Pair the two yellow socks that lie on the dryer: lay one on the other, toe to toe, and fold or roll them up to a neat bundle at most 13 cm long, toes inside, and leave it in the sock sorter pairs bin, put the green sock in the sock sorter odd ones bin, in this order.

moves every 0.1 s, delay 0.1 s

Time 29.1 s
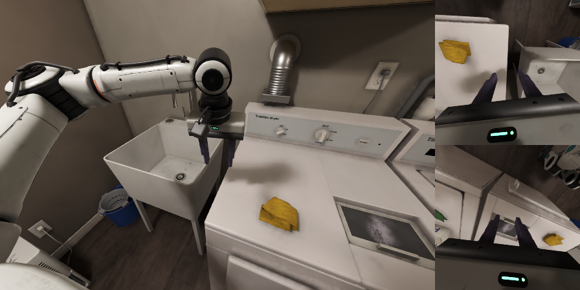C533 R625573256502596529400500506045e625544170 L501574337504597524401500516060e423519319

B500500476
R500500499 B500500469
B500500462
L501500500 B500500456
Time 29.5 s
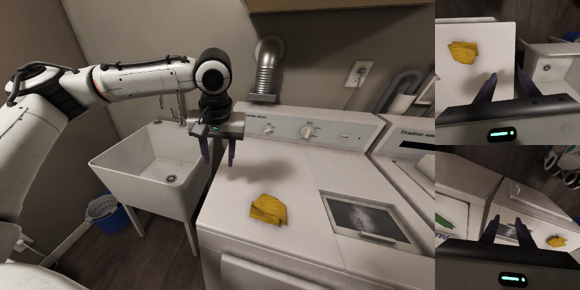C533 R625573255502596529400500506045e625544172 L501574337504597524401500516060e422519319

B500500450
B500500445
B500500440
R500500499 B500500435
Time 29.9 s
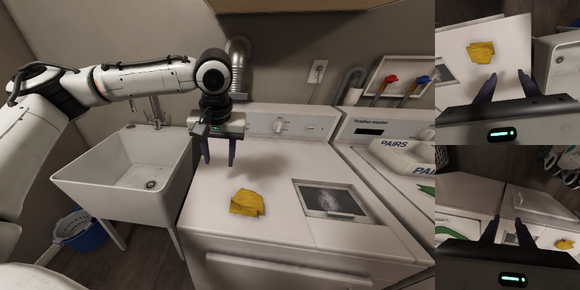C533 R625573255502596529400500506045e626545173 L501574337504597524401500516060e422519318

B500500430
L501500499 B500500426
B500500423
B500500421
